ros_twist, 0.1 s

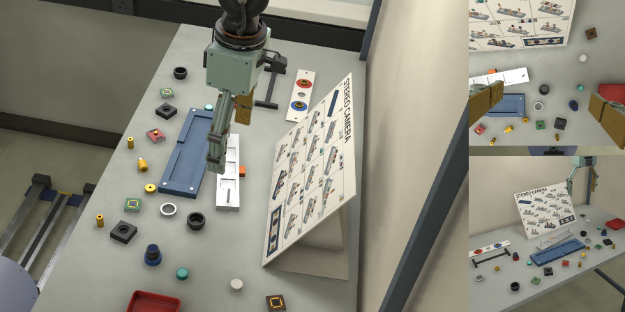R 771 57 1081, 0 0 -100, -14 -99 0, 150. Base. Camera 889 -829 1851, -9 74 -67, 98 19 8

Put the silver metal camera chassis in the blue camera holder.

twist: {linear: {x: -0.010, y: 0.119, z: -0.067}, angular: {x: -0.02, y: 0.00, z: -0.70}}
gripper: {position: 0.110}
cmd_vel: {linear: {x: 0.000, y: 0.000}, angular: {z: 0.00}}
